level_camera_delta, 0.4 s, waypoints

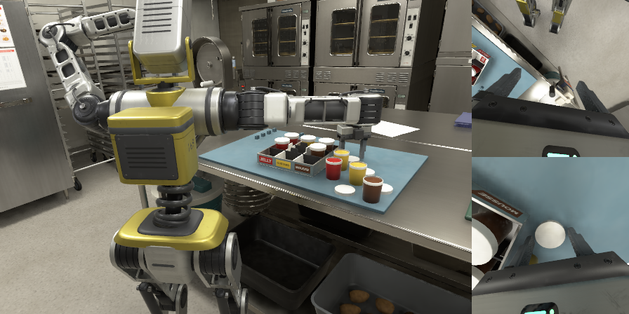R 413 432 1074, 0 100 0, 100 0 10, 67. L -264 118 1026, 0 100 0, -99 0 16, 110. Base. Camera 465, -2 36 93, 100 6 0

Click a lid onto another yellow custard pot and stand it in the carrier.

R500507500500500500500 L500500500 B500500500
